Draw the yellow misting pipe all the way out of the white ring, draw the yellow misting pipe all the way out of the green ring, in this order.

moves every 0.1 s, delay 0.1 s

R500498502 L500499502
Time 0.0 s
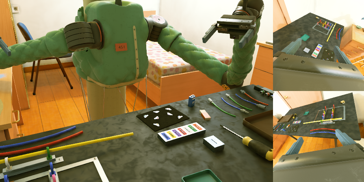C525 R387559430570544443433512427110e303602557 L571543432438542434428505570110e634618541

Le507493505
L500498501e519481514
Le526472521
Le527469523
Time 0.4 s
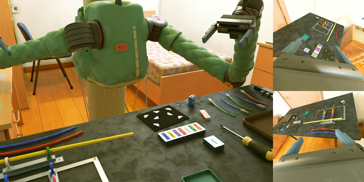C525 R387559430570544443433512427110e303602557 L571543432438543434428504569110e641611546

Le524468521
L501499502e523468522
Le521467521
Le518467519
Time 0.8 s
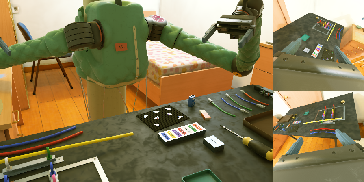C525 R387559430570544443433512427110e303602557 L571543432438542434428504569110e651597555

Le516465517
Le515466518
R500499501 Le513464516
Le511465515
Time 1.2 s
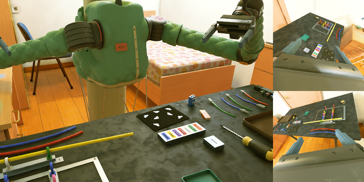C525 R387559430570544443433512427110e303602557 L571543432438542434428504569110e658582563

Le509467514
Le508466514
Le507465514
Re499497498 Le504471510
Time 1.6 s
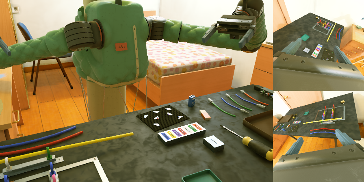C525 R387559430570544443433512427110e303601558 L571543432438542434428504569110e661568570

L501498502
hold
hold
hold
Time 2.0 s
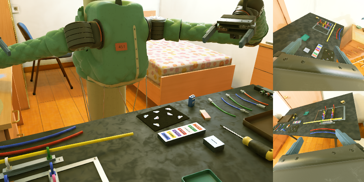C525 R387559430570544443433512427110e303601558 L571543432438542434428504570110e662564571

hold
L490500497500501500460
L479503492500501500460
L466506486501502499460
L459508482501502499500e488495465
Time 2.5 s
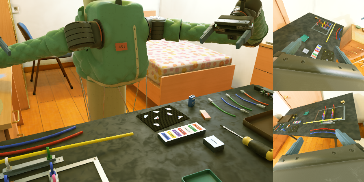C525 R387559430570544443433512427110e303601558 L565544429438543435429504570100e660563565

L454509480501503499460e484494460
L452512480501504499472e482495459
L451513481501504498500e480497458
L451514480501504498500
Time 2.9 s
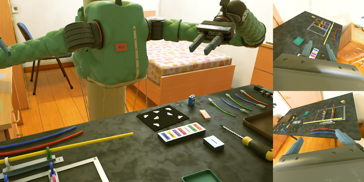C525 R387559430570544443433512427110e303601557 L549548422436545438432504573042e655561553

L453514480502504499500
L451515480502505499500
L453517481502505499500
L452518481502505498500
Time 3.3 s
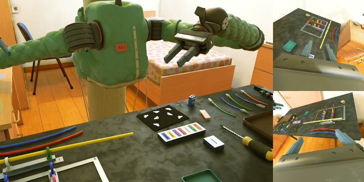C525 R387559430570544443433512427110e303602557 L525556412432548444438503578042e642562532

L454518481501504498500e469501460
L454519481501505498500
L455520481502505499500
L454522481502505499500
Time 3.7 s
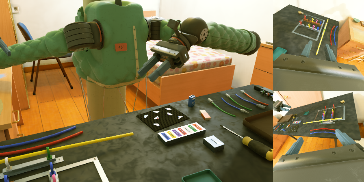C525 R387559430570544443433512427110e303601557 L508563405430551450443503582042e633562521

L455522481501504498500
L456523482501504498500
L456524482502504499500
L458525482502504499500
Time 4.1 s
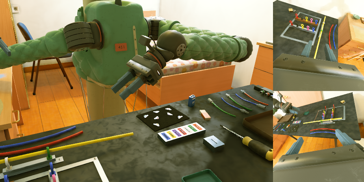C525 R387559430570544443433512427110e303601557 L486575395428555457450502586042e614568504

L458527483501504499500
L458530483501503499500
L461531483501503499500
L463533484
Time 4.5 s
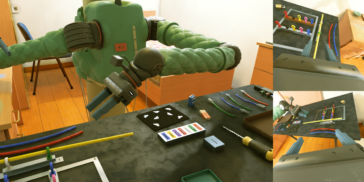C525 R387559430570544443433512427110e303601557 L469587388427557463455500589042e598574494

L470532487500501499500
L476529490
L483523493
L488518495
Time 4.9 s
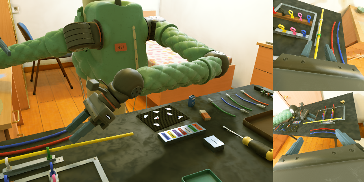C525 R387559430570544443433512427110e303601557 L457599383426558464456500590042e589579490

L491514496
L493511497
L495506499
hold
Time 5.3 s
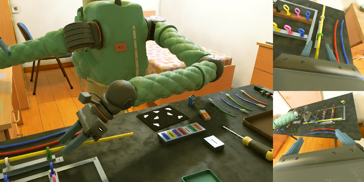C525 R387559430570544443433512427110e303601557 L453607380426558464456500590042e583583488

hold
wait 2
L500498502
L500497502
L501496502
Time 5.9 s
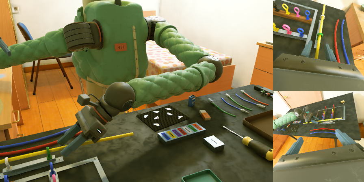C525 R387559430570544443433512427110e303601557 L452607380427558464456500590042e583583488

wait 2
L500498502
L500498502500500500460
L500498502500500500460
L500498501500500500460
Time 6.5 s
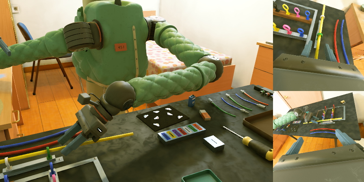C525 R387559430570544443433512427110e303601557 L453607380427558464456500590042e584583488

L500498501500500500471
hold
hold
hold
L505498504
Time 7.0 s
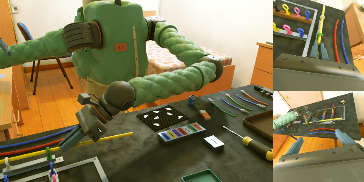C525 R387559430570544443433512427110e303601557 L453607380427558464456500590008e584583488

L513498508e509500504
L524498513
L532498518
L540499522
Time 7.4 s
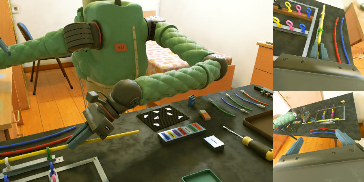C525 R387559430570544443433512427110e303601557 L462607385427558464456500590008e593582493

L543499523
L545499523
L544498523
L544498524
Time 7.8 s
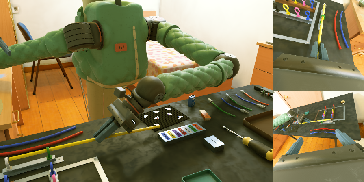C525 R387559430570544443433512427110e303601557 L477607392427558464456500590008e605584500

L544498524
L542499523
L542499522
L537501519500501499500
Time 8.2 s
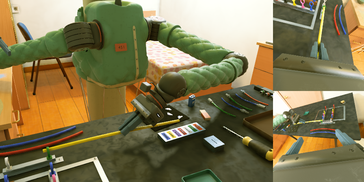C525 R387559430570544443433512427110e303601557 L498607402427558464456500590008e624586515

L529503513501501498500e515498515
L521507508502500496500e508495507
L516510504502500496500e503499503
L510513502e500505501
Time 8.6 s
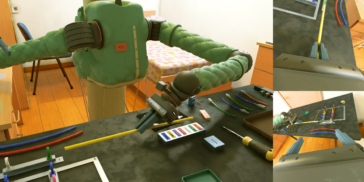C525 R387559430570544443433512427110e303602558 L508610406429561465456500590008e629586520

L506512501501500499500e498507500
L502508502e497505498
hold
L500499501
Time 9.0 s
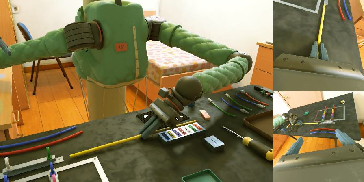C525 R387559430570544443433512427110e303601557 L509614406430562466456500590008e630587521

hold
hold
hold
L500498501500500500526
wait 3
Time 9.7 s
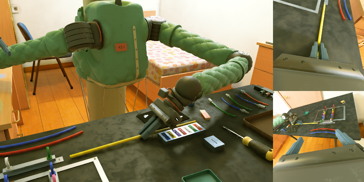C525 R387559430570544443433512427110e303601557 L509614406430563466456500590027e629587521

hold
hold
L501495502
L501487502499500500500
L502476502499500501500
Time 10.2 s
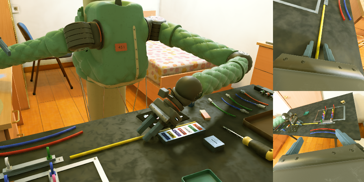C525 R387559430570544443433512427110e303601557 L509613406430563466456500590034e630586521

L504465503
L507459505499500502500
L511454506498500503500
L514457508
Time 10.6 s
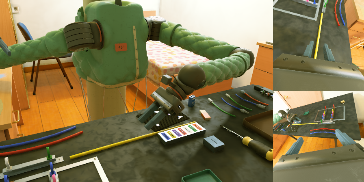C525 R387559430570544443433512427110e303601557 L511601407429561465456500590034e631581521

L516460509499500502500
L514465509499500502500
L513474508499500502500
L509483506
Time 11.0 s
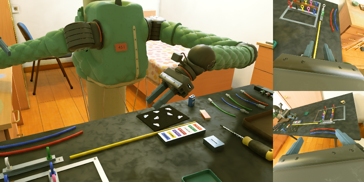C525 R387559430570544443433512427110e303601558 L517585410427558464456500590034e636576525

L504491503
hold
hold
hold
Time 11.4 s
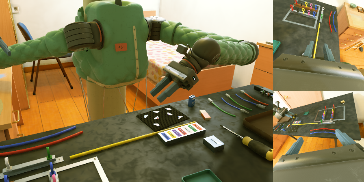C525 R387559430570544443433512427110e303601557 L519581411426557464456500590034e637575527

hold
hold
hold
hold
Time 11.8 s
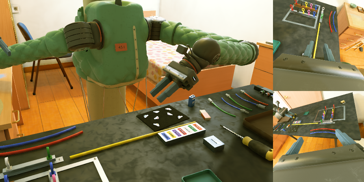C525 R387559430570544443433512427110e303601557 L519581411426557464456500590034e637575527

hold
hold
hold
hold
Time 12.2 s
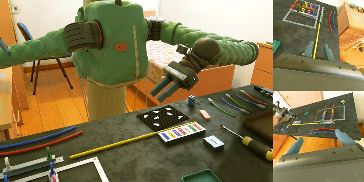C525 R387559430570544443433512427110e303601557 L519581411426557464456500590034e637575527

done
